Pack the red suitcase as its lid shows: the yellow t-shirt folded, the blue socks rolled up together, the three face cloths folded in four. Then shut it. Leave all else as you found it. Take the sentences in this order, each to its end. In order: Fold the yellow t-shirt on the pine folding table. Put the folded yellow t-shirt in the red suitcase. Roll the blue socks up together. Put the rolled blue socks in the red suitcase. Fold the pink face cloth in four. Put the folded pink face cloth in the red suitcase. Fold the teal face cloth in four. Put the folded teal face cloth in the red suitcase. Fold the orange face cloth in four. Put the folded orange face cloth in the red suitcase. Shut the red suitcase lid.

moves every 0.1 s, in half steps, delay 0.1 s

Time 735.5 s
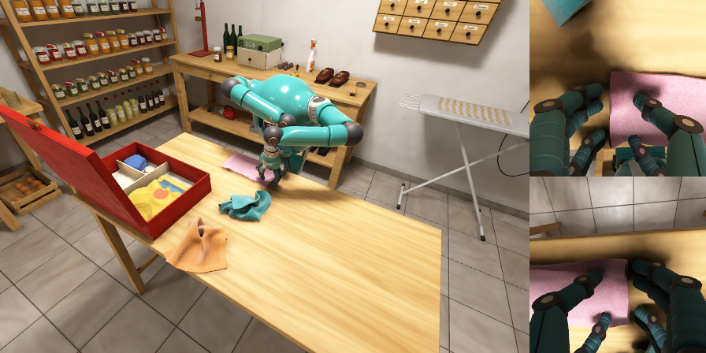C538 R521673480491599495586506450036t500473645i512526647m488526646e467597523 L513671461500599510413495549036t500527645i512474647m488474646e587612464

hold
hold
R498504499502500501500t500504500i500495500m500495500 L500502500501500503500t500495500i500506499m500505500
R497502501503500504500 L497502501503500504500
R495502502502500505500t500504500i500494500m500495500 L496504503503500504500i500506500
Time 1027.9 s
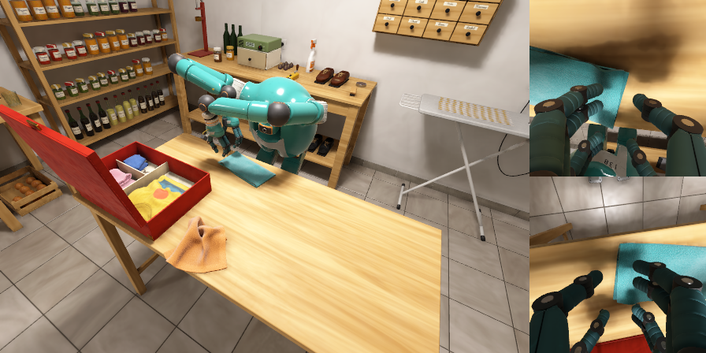C538 R467661514504599485583488445036t500473645i512526647m488526647e401585559 L456661496517599500418514555036t500527646i512474647m488474647e517601474

R511512496501514498500 L506508511501518503500
hold
hold
R500500500 L500500500500500500500
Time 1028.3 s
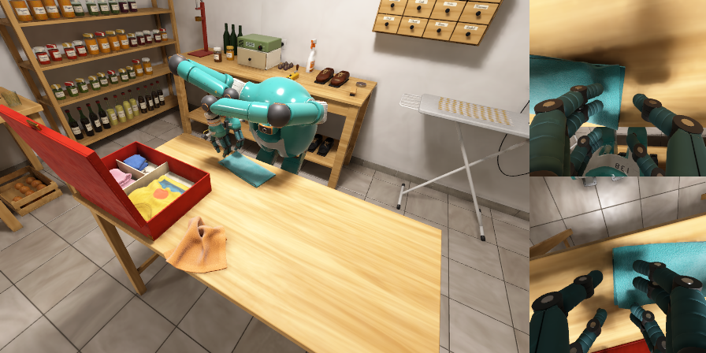C538 R469663513504599486578488438036t500473645i512526647m488526647e403585555 L457662498515599499424512564036t500527646i512474647m488474647e518601473

L500500500
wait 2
R500506500 L501506498
R501512498 L501512498
R502518496500502500500 L502518496
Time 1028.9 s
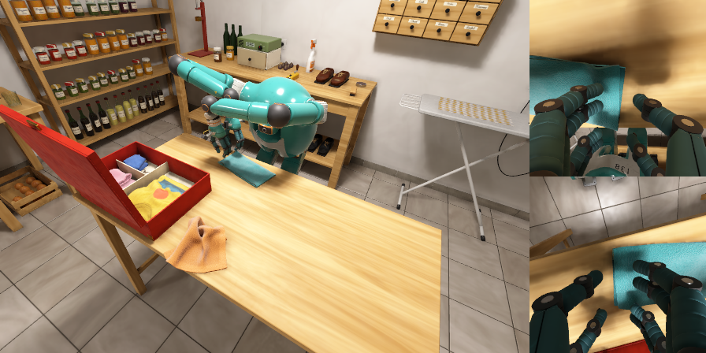C538 R469664513504599486578488439036t500473645i512526647m488526647e403585555 L457663498515599499424513564036t500527646i512474647m488474647e518602473

R503522495 L503520495
R502524496 L503522495499500502500
R502524496 L504522497
R502518496e507502490 L504520497
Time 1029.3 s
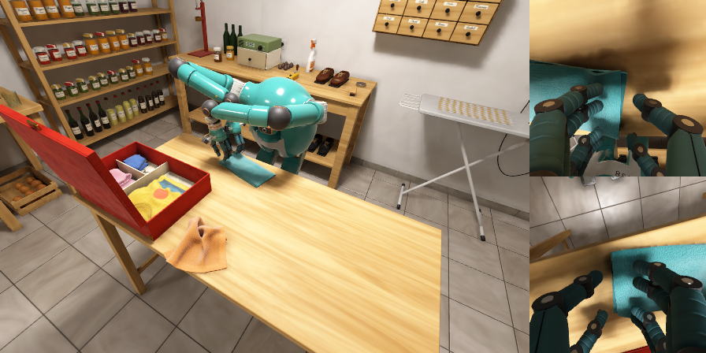C538 R470669512504599486577488438036t500473645i512526647m488526647e404587552 L457668497515599499424512564036t500527646i512474647m488474647e518604472

R502512496 L502514496
R501506498
hold
hold
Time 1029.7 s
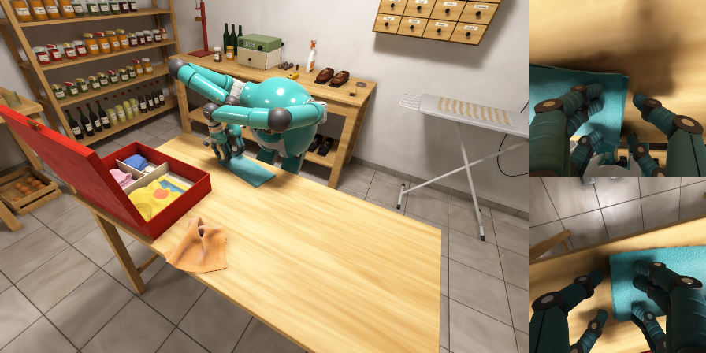C538 R470671512504599486577488438036t500473645i512526647m488526647e404588551 L458670497515599499424512564036t500527646i512474647m488474647e519605471

L500500500
hold
R500502500 L500502500
L500504500
R500504500 L500506500
R498504499
R498504499 L502504501
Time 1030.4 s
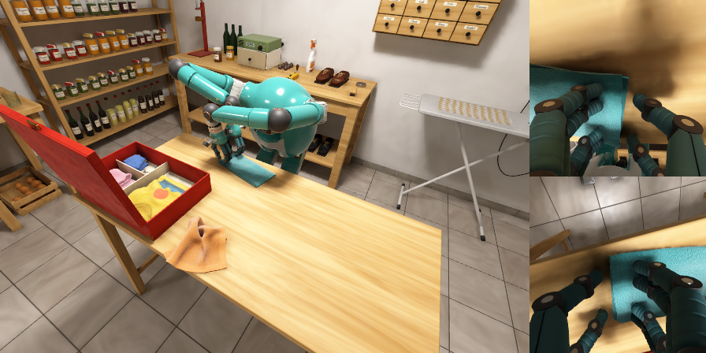C538 R470672512504599486577488438036t500473645i512526647m488526647e404588551 L458671497515599499424512564036t500527646i512475647m488474647e519606471

R500504500 Li500499500
R501504498 L500504500
R501504498 Li500499500
R500504500
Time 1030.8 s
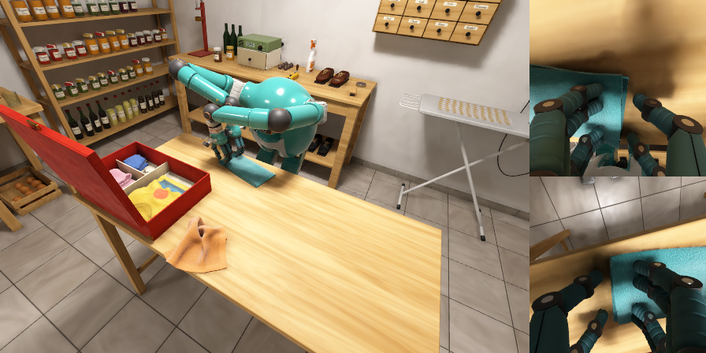C538 R470672512504599485577488438036t500473645i512526646m488526646e404588550 L458671497515599498424512564036t500527645i512474647m488474647e519606471

Li500499500
Rt500500501 Lm500499500
hold
R500504500502500501500
R500504500503502504500 L501504498503500504500
R501504498504502506500 L503504499506498505500
R501504498506500507500t500499500 L503502499506498505500
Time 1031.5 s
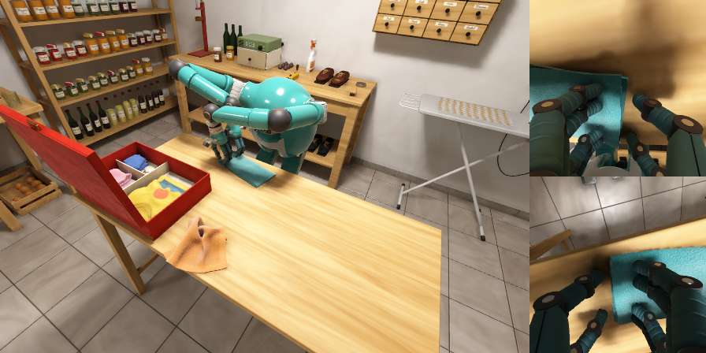C538 R470672512503599486577489438035t500474646i512526646m488526646e405588550 L458671497514599499424511564036t500527645i512474646m488474647e519606471

R500502500505500504500 L501504498506500505500
R500502500503502504500 Li500499501
Ri500500501 L500504500501500503500
R497504501502500501500
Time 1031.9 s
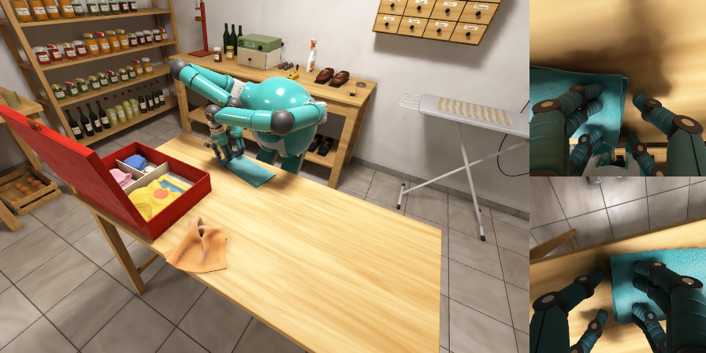C538 R470672512499599489577494437036t500473646i512526646m488526646e407587547 L458671497510599503423506564036t500527645i512474646m488474647e522607469

R497504501
Rm500500501
Ri500500501m500500501 Lm500500499
Rt500505500i500496501m500496501 Lt500496500i500503501m500504500
R501504498498500499500i500495500m500494500 L501504498499500497500t500495500i500504500m500505500
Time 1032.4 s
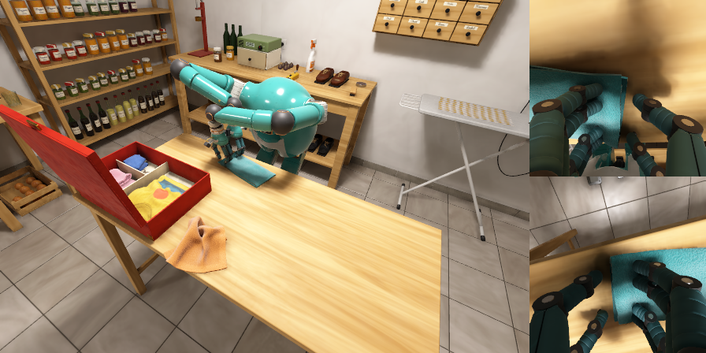C538 R470672512500599489577494437036t500473646i512526647m488526647e407588547 L458671497510599502423506564036t500527645i512474646m488474646e522607469

R502504496497500496500t500505500i500494500m500494500 L504504497498500495500t500495500i500505500
R501504498497500496500t500505500i500494500m500493500 L504504497498500495500t500495500i500505500m500505500
R501504498497500496500t500505500i500494500m500494500 L504504497495500496500t500495500i500504500m500505500
R504502497497498496500t500505500i500494500m500493499 L504504497495502496500t500495500i500504500m500505500
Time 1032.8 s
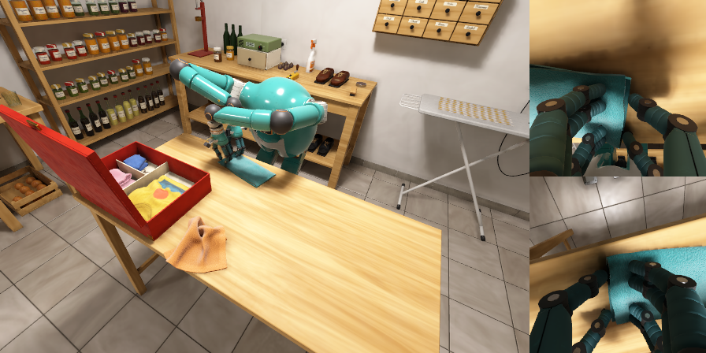C538 R471672511503599487577489437022t500480646i512520647m488519647e406588548 L459671496513599500423511563023t500520645i512479646m488479647e520606470

R504502497495498496500t500505500i500494500m500493499 L504502495496502494500t500495500i500504500m500505500
R503504499496500494500t500505500i500494500m500493500 L504502495496500494500t500495500i500504500m500505500
R503504499496500494500t500506500i500494500m500494500 L504502495495500496500t500495500i500504501m500505500
R504502497t500506499i500494499m500493499 L504504495495500496500t500495500i500503501m500505500
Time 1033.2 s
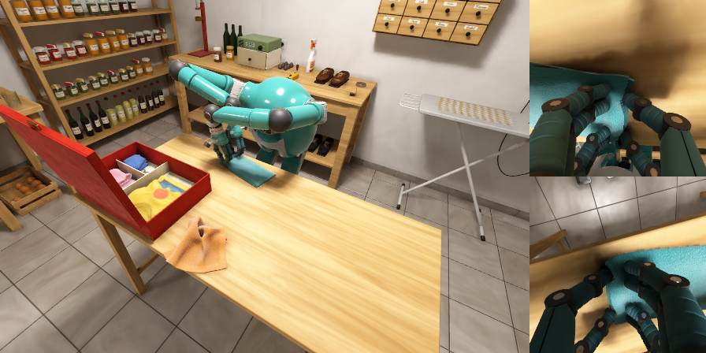C538 R472672510506598484577485438014t500484646i512515647m488514648e405589549 L460671495517599497424515563015t500515646i512483646m488484647e519606471

R504502497497498496500t500507499i500493499m500492499 L504504495496500494500t500495500i500504501m500505500
R504502497495498496500t500506499m500493499 L504502495496500494500t500494500i500504501m500506500
R504504497496500494500t500506499i500494499m500493499 L504502495t500494499i500504500m500506499
Rt500501499i500494500m500497499 L504504497499500497500t500493499i500505500m500506499
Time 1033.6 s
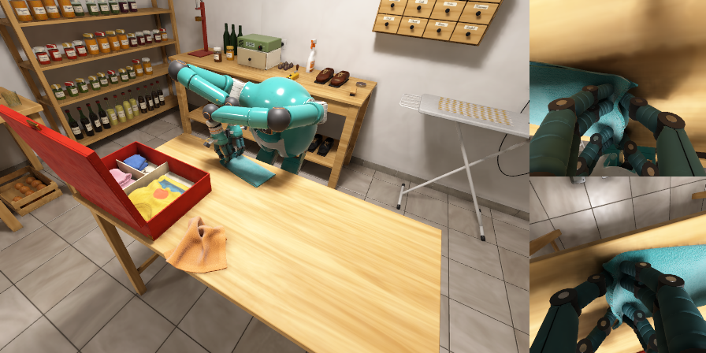C538 R473672509509598481577481439005t500488646i512510647m488510648e403590550 L460671495520598494425519563006t500511646i512487647m488488647e518605472

R501502498i500494500 Lt500498499i500506500m500507499
R500504500500500500500i500493499 L501504498i500503500
Ri500492499 Li500500499m500507499
Rt500507497i500493497m500494497 Lm500508499
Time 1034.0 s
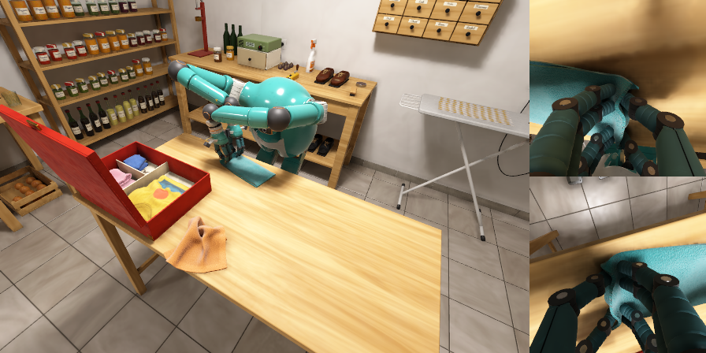C538 R473672509511597480577479439004t500486646i512507648m488509647e403590551 L461670494521598494425520563004t500512647i512489647m488492648e518605472

Rt500518492i500486493m500486494 Lm500505499
Rt500527486i500479488m500479490 Lt500487494i500509497m500510495
Rt500528484i500477487m500478488 Lt500478488i500516493m500517490
Lt500471483i500522490m500523487
hold
Lt500473484
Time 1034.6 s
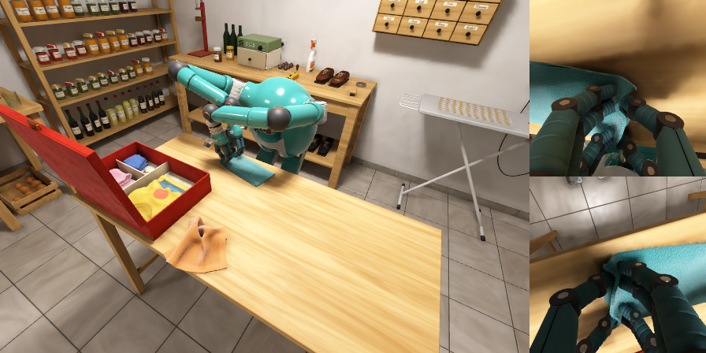C538 R473672509511597480577479439001t500489645i512506647m488507647e403590551 L461670494521598494425520563000t500509645i512492645m488493647e518605472

hold
R499502502 L501500498
R500494500502500501500 L502494496500502500500
R503484499503498504500 L504486495501502503500
R508476497506498507500 L505478494504500506500
R511472494506500507500 L509474491506500507500
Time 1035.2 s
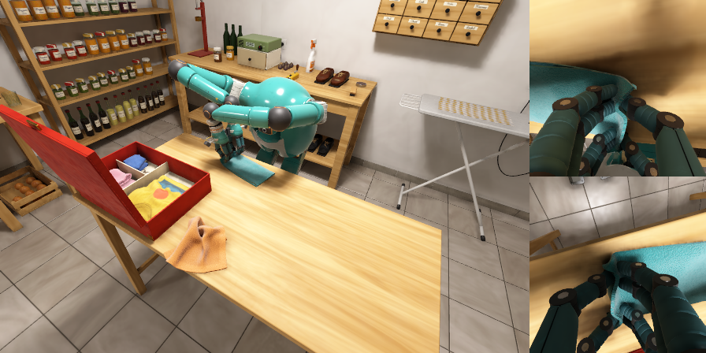C538 R473670509509598482577481439000t500489645i512506647m488507647e404589551 L461668494520598494425519564000t500509645i512492646m488493647e519604471

R512474492507502508500 L512474488507500508500
R513476491507502508500 L512474488507498508500
R517476488507500510500 L515476487507498508500
R519478487507500510500 L516478485507498510500
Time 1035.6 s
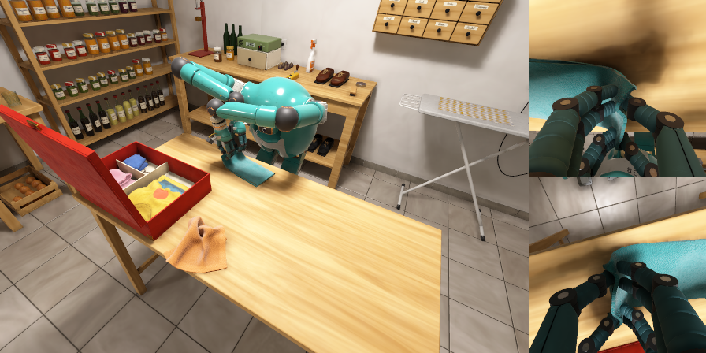C538 R475664507503599486578489438000t500489645i512506647m488507647e409585547 L464663492514599499424511564000t500509645i512492645m488493647e525602468

R519478487507502508500 L516480485507498510500
R519480487507502508500 L517480483507500508500
R520480485507500508500m500479489e539480478 L519480482507500508500
R523482484506500507500 L520480481506498507500
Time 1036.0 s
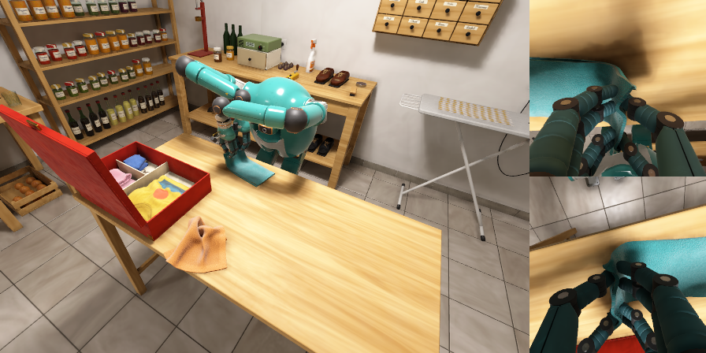C538 R479660504496600492578497437000t500489645i512506647m488507647e416582541 L468658489508600505423503564000t500509645i512493645m488494647e533601464

R525482483506500507500 L523480480506498507500
R523484484506500507500 L520484481506500507500
R519488487506502505500 L517488483504500506500
R515492492i500478488 L510492487503498504500
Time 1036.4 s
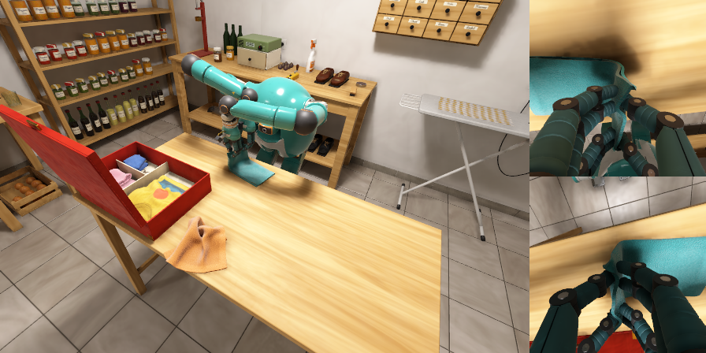C538 R484656500491600497577505437000t500489645i512506647m488507646e425579536 L473655485502600509423496564000t500509645i512493645m488494647e543601460

R508496497502500501500 L505496494
Li500518491
hold
hold
R507496494501500503500 L504496491503500504500
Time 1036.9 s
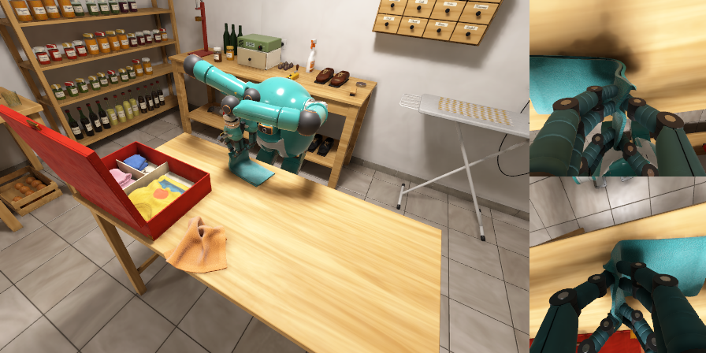C538 R485655499490599497577506437000t500489645i512506647m488507646e427579535 L473654484502600510423495563000t500509645i512493645m488494647e544601459

R514494489503500504500 L513494486504500506500
R524492482506500507500 L522494481506500507500
R527494480507502508500 L525494479506498507500
R528496478507502508500 L526494477507498510500
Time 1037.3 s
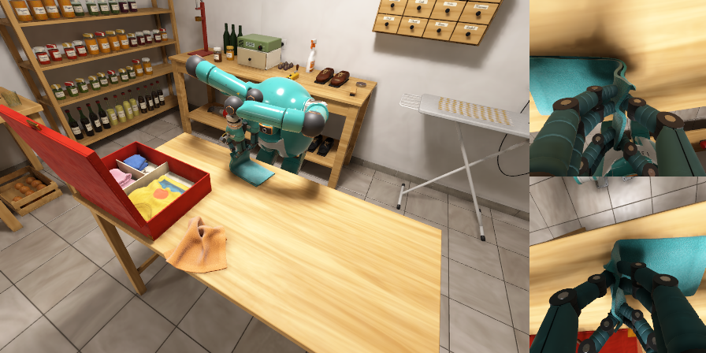C538 R487654497487599500577510437000t500489645i512506647m488507646e431579532 L476653482499599512423491563000t500509645i512493645m488494647e549602458

R526498477507500510500 L526496477507498510500
R527500480507500510500e552500478 L525500479507498510500
R526504481507502510500 L525504479508498511500
R525508481507502510500 L524508478509500509500
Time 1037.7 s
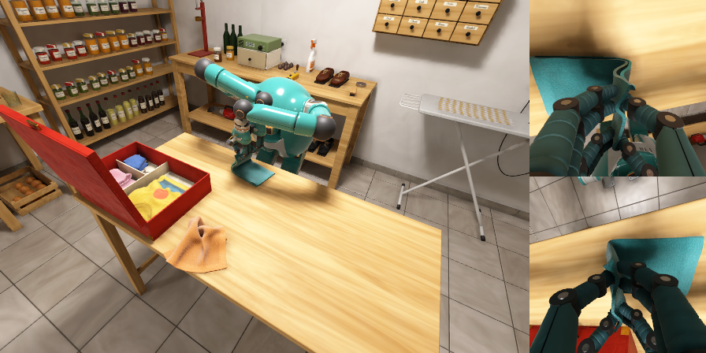C538 R493654492480598506575519437000t500489645i512506647m488507646e444580525 L482652477491598518423482561000t500509645i512493645m488494647e562604455

R525514481507500508500 L524512478509500509500
R523518480507500508500 L521516479507498510500e543512498
R524520482507502510500 L520518481507498510500e547510500
R523520484507502510500 L522520481507498510500
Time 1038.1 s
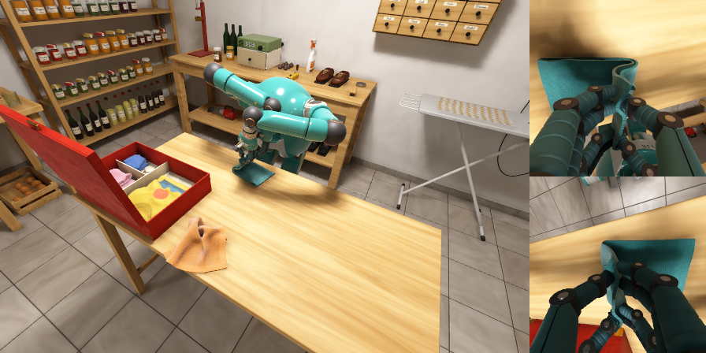C538 R498656488474596510574527438000t500489645i512506647m488507646e452583522 L486655474485596523424474560000t500509645i512493645m488494647e569607455

R521520483507500508500 L522520481507498510500
R521524483507500508500 L520522481507498508500
R520526485507502510500 L517522482507500508500
R517522488506502507500 L513520486506500507500
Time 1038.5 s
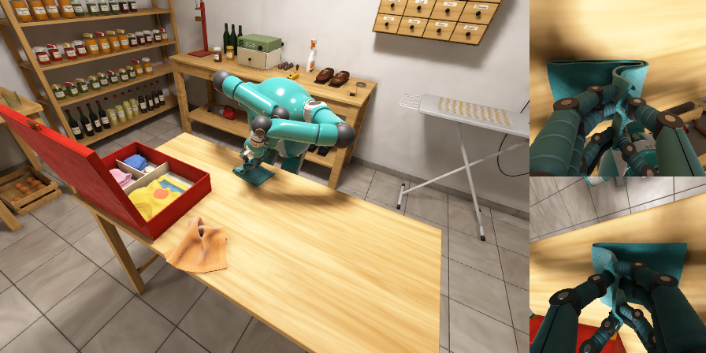C538 R502660485468593516571535439000t500489645i512506647m488507646e462589518 L491659470479594528425466558000t500509645i512493645m488494647e578610455

R511516492505500504500 L509516491504498506500
R504508495 L503508493
R503504499
hold
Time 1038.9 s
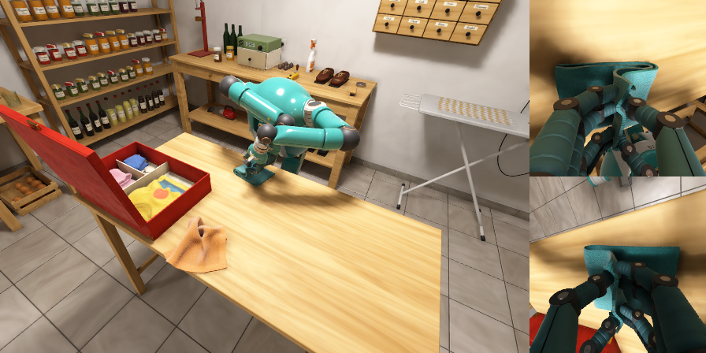C538 R504664483464591519569540440000t500489645i512505647m488507646e468593516 L493662468475592531427461556000t500509645i512494645m488494647e582613455

hold
hold
R504500497 L503500495502500501500
R508502493501500503500 L507502490501500503500
R511504490e525506498 L512502488501500503500
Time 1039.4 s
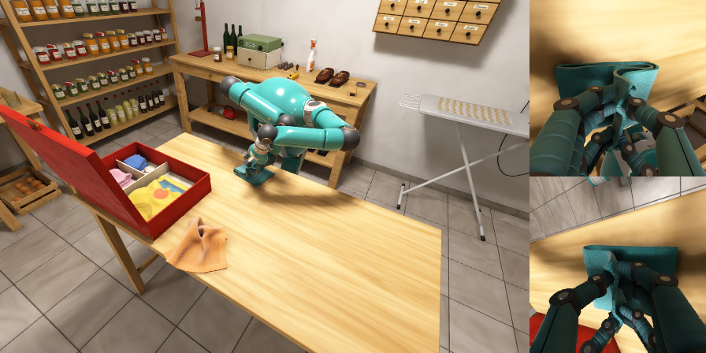C538 R505664482464591519569540440000t500489645i512505647m488507646e468593516 L494662468475592531427461556000t500509645i512494645m488494647e583613455

R512506488501500503500e530508496 L516504485503498504500
R513504486501500503500 L516504485503498504500
R516506485503500504500 L516506485
R516508485 L516506485501500503500
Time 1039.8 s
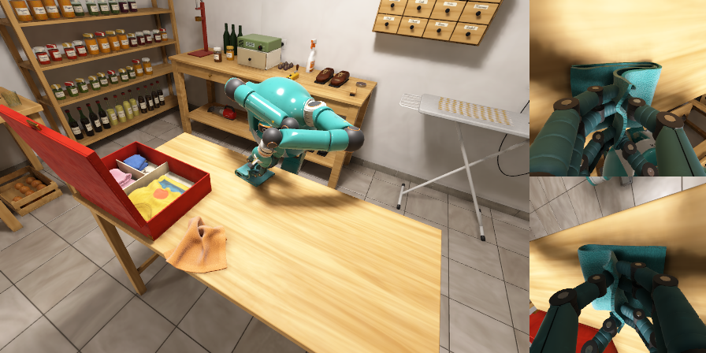C538 R508665479462590521568542440000t500489645i512505647m488507646e475596515 L498663465473591533428458555000t500508645i512494645m488495646e588614456

R515508487502502501500 L513506486
R513508491502500501500 L512506488501500503500
R510506493501500503500 L509506491
R506504496
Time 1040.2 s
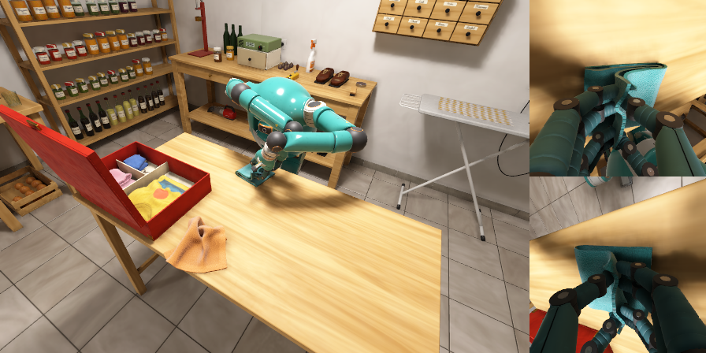C538 R511666477461590522568544441000t500489645i512505647m488507646e479599515 L500665463471590533428457555000t500508645i512494645m488495646e590615457

hold
hold
hold
Rt500523487i500482490m500482491 L501502498t500477486i500514492m500518490
R503502499t500510494i500495496m500495496 L502502496t500492494i500503497m500504496
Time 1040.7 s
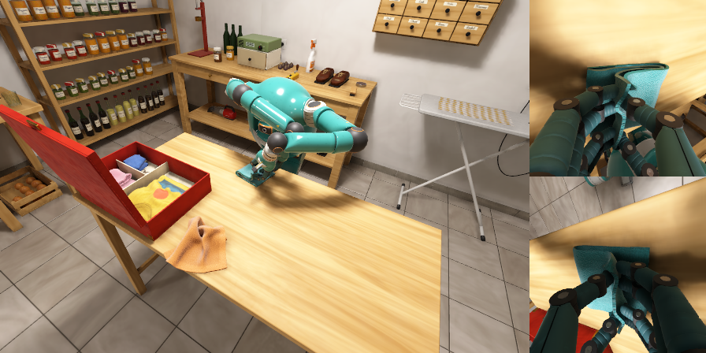C538 R511667477461589522567544440000t500489645i512505647m488507646e481600515 L500665462471590534428457555000t500508645i512494645m488495646e591615457

R505504498t500494499i500511499m500510500 L503502495t500508499i500489501m500489500
R505504498t500488500i500516500m500515500 L503502495t500515501i500485502m500484501
R504502497t500486501i500517501m500516501 L502502496t500516501i500484502m500483501
R502500496498500499500t500492501i500509501m500509501 L504502497501500498500t500509501i500492501m500490500
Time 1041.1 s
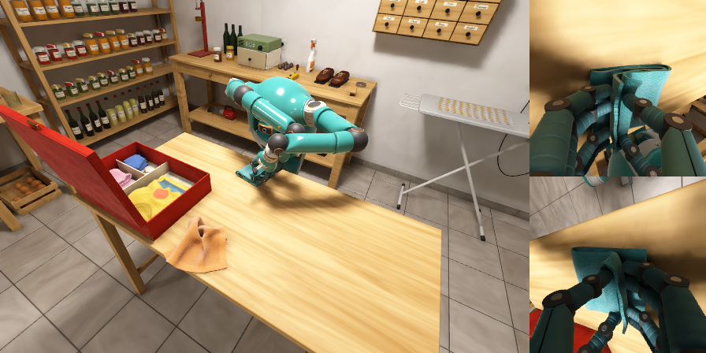C538 R512667477461589522567544441018t500481645i512517646m488517646e482601515 L501665461471590533428457555018t500518645i512483646m488483647e591615457

R502502496m500503500 L504500497499500497500m500497500
R502500496499500497500 L504500497
R504502497499500497500t500501500 Lt500499500i500501500
R504500495 L504502497498500499500t500496499i500503499m500503499
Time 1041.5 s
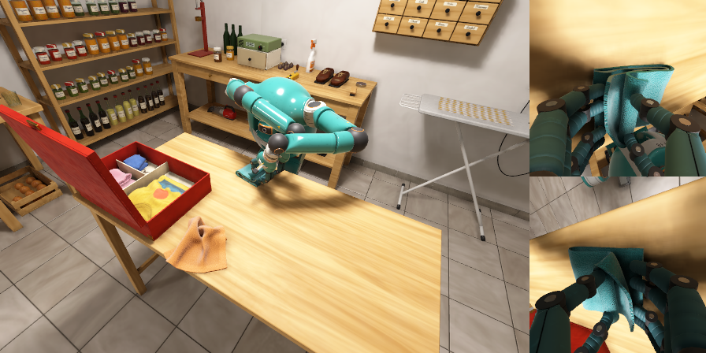C538 R513667476462590521568543440029t500476645i512522647m488522646e482602515 L502666461472590533428458555029t500524645i512478647m488478647e591615457

R504502495498500499500 L504502497499500497500t500493498i500505499m500504499
R504500497 L504500497499500497500t500495499
R503500499499500497500 L504500497t500498500i500502500
R504500497 L504500497498500499500
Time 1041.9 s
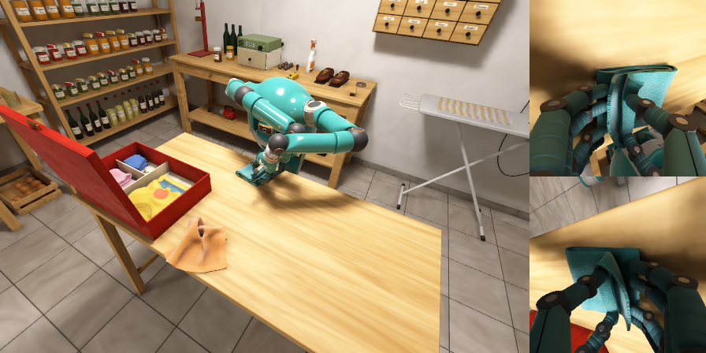C538 R513667475462590520568542440028t500477645i512522647m488522646e483602515 L502666460473591532427459555020t500518644i512482646m488481646e591615457

hold
Lt500501501
Lm500500501
hold
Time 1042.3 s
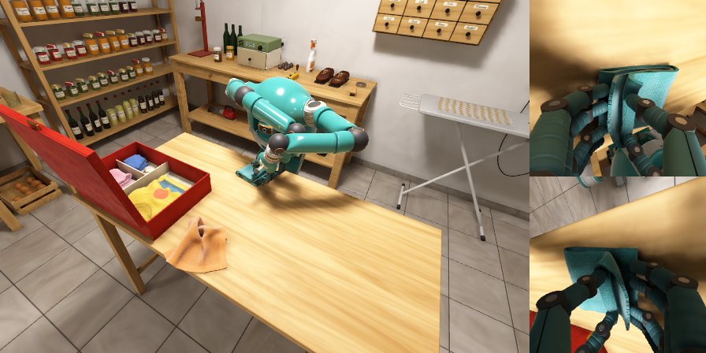C538 R514667475463591520568541440028t500477645i512522647m488522646e483602515 L503666460474591532427460556020t500519645i512482646m488481646e591615457

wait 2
R504500497496500498500 L504502497499500497500
R508500493495500496500 L509502495497500496500
R511500490495498496500 L512502492496500494500
R517500488494498493500 L516502490496500494500
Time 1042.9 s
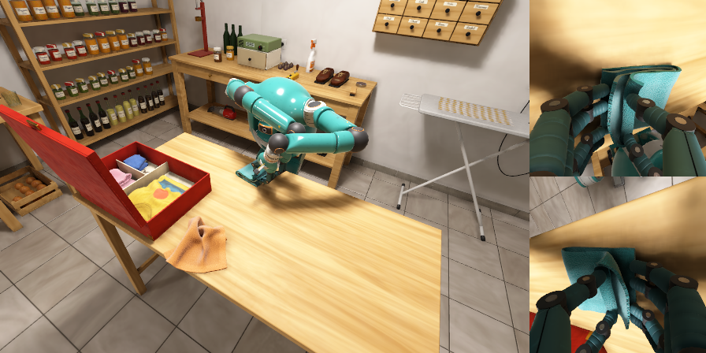C538 R515667474465592519569539439028t500477645i512522647m488522646e483602515 L504666459475592531427461556021t500519645i512482646m488481647e591614457

R518500486493500492500 L518500486494500493500
R518498484493500492500 L518500484494500493500i500500501
R521500483494498493500 L518500484494502493500t500504500i500496501m500497500
R521500483494498493500 L521500483493502492500
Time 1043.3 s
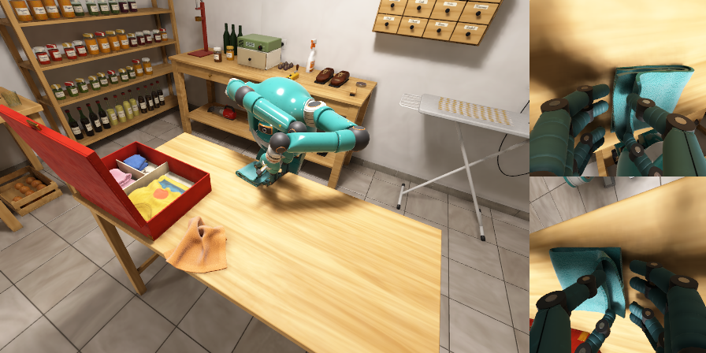C538 R518667471469594514571533438028t500477645i512522647m488522646e484602515 L507666457479594527425467557021t500519645i512482646m488481647e592614458

R520500485494500493500 L518500484493500492500
R515498487493500492500 L518498486494500493500
R514494489493498492500e499490502 L515494487494502493500
R511492490493498492500e499484502 L512492488493502492500
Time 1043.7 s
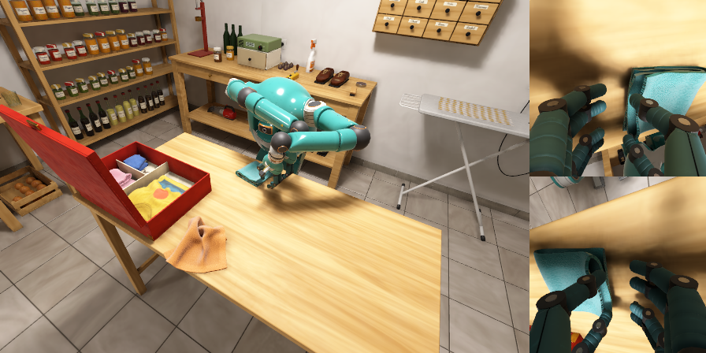C538 R523667467475596509574525437028t500477645i512522647m488522646e486603515 L512666453485596523424474559028t500523645i512478647m488478647e593612458

R511490490493500492500 L510490493493502490500
R508486493495500491500 L507488494495500491500
R505486498494498493500 L504486495494500493500
R503484499494498493500 L503484499494500493500
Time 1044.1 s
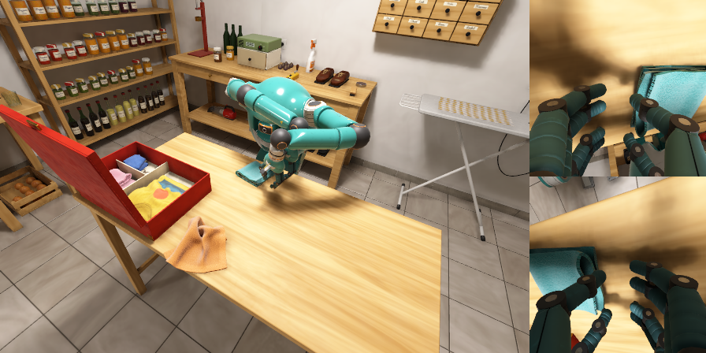C538 R525665466480598505575519437028t500477645i512522647m488522646e485600516 L514664451491598519423481561028t500523645i512478647m488478647e592611458

R500480500494500493500 L500480500494502493500
R500476500494500493500 L500476500494502493500
R500472500494500493500 L500472500494500493500
R500470500494500493500 L500470500494500493500e488480501
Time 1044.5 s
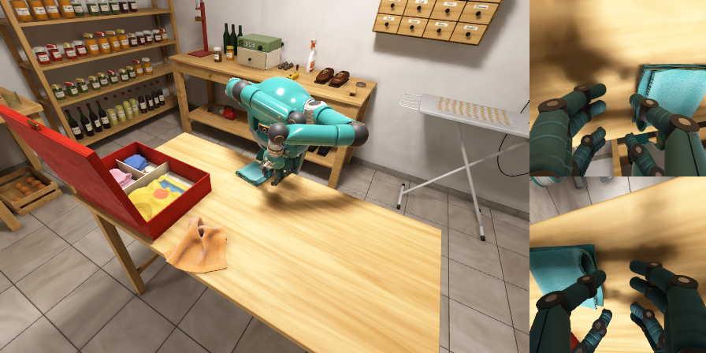C538 R526661465485599501576512436028t500477645i512522647m488522646e480596516 L515660451496599515423488562028t500523645i512478647m488478647e590609458

R500474500496500494500 L500474500495502496500
R500480500497500496500 L498480499497502496500
R500488500 L500490500499500497500
hold
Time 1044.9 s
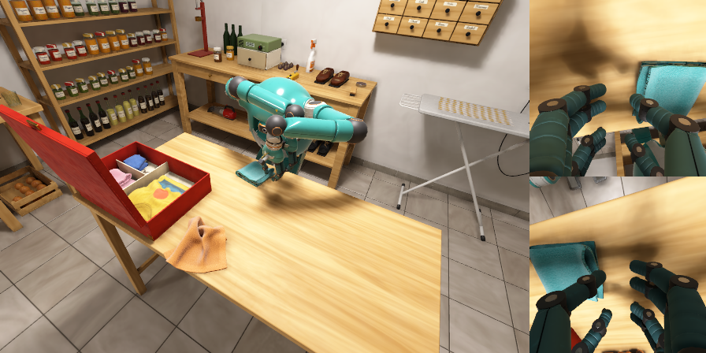C538 R526656465489599497577507436028t500477645i512522647m488522646e477593517 L515654451500599511423493563028t500523645i512478647m488478647e587606458

hold
hold
R496502500502500501500t500492500i500508500m500508500 L510490483498494499500
R488504501504500502500 L524480463496486498500
